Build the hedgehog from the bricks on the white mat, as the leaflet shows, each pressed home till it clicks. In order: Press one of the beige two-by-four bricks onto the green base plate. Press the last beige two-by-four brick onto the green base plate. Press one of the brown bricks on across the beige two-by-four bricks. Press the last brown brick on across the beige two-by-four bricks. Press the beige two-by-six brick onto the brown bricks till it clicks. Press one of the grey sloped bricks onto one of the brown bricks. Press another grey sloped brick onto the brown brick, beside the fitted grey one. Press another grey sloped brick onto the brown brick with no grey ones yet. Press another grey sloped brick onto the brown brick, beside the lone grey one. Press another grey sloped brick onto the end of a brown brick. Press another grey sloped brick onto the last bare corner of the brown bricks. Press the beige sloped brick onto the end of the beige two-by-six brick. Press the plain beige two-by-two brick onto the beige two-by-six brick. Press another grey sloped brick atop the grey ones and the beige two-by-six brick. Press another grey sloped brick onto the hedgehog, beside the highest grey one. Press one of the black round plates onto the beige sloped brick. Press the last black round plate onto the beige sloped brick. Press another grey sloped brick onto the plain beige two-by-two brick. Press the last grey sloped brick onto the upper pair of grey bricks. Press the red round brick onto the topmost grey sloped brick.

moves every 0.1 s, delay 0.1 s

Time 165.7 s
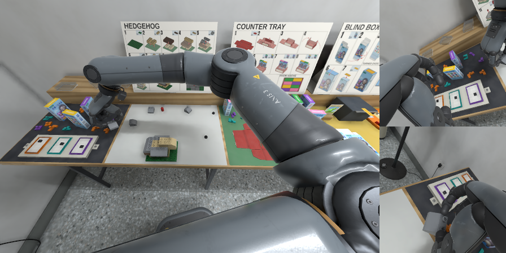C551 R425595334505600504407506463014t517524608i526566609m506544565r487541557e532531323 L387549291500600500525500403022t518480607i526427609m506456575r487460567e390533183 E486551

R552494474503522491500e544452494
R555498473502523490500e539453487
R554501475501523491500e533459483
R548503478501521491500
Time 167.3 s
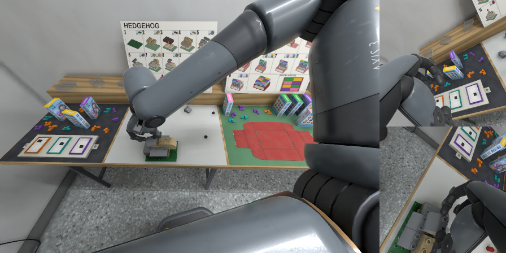C551 R465596316535594505408534518014t517524608i526566609m506545564r486542557e553505315 L387548291500600500525500403022t518480607i526427609m506456575r487460567e391533183 E486551

R501508500501500500500
R501511500e495501501
R501510500e496501501
R501508500e498502501
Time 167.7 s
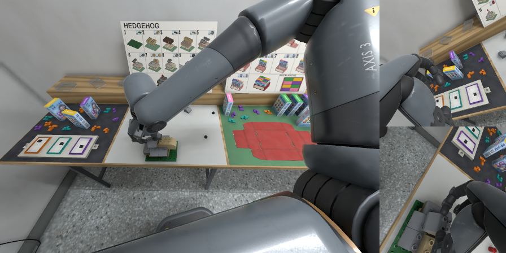C551 R465600316535593506408534518014t517524608i526566609m506545564r486542557e551505315 L387548291500600500525500403022t518480607i526427609m506456575r487460567e390533183 E486551

R500506499e499502501
R501504500e499502501
R501503500e500501501
R500503500e500501501
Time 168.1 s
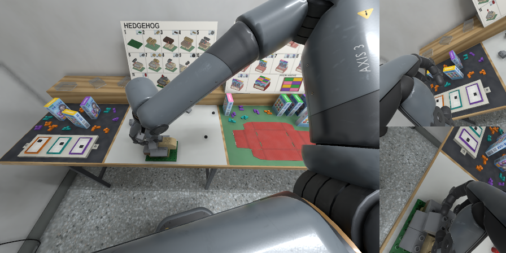C551 R465602316535593506408534518014t517524608i526566609m506545564r486542557e551506315 L387548291500600500525500403022t518480607i526427609m506456575r487460567e390533183 E486551

R501502500e501500500
R502501500
hold
hold
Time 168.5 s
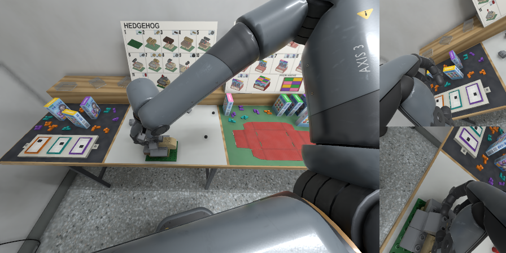C551 R466602316535593506408534518014t517524608i526566609m506545564r486542557e551506316 L387548291500600500525500403022t518480607i526427609m506456575r487460567e391533183 E486551

Rt501510496i499491496r500501500
Rt501505498i500496498
Rt500499500i500501500r500499500
Rr500499500
R500499500t500498500i500502500
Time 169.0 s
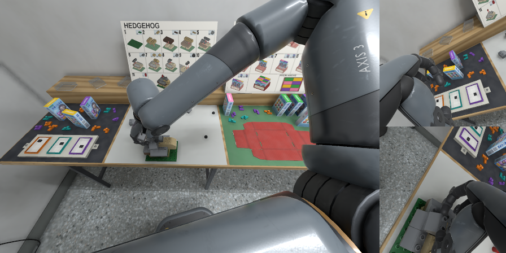C551 R466602316535593506408534518015t517524608i526566609m506545564r486542557e551506316 L387548291500600500525500403022t518480607i526427609m506456575r487460567e390533183 E486551

Rt500497500i500503500
Rt500495500i500504500
R500500500i500505500m500499505r500499504
Rt500498500m500500506r500499505
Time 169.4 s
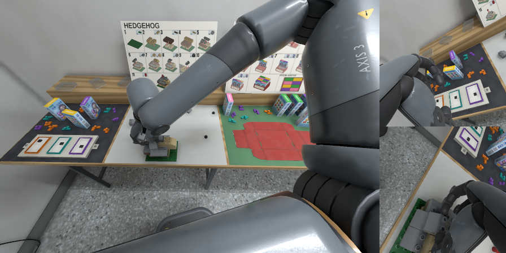C551 R466602316535593506408534518021t517520608i526570609m506545564r487542557e551506315 L387548291500600500525500403022t518480607i526427609m506456575r487460567e390533183 E486551

Rm500500506r500500507
Rm500500506r500499506
Rt500501499m500499505r500499505
hold
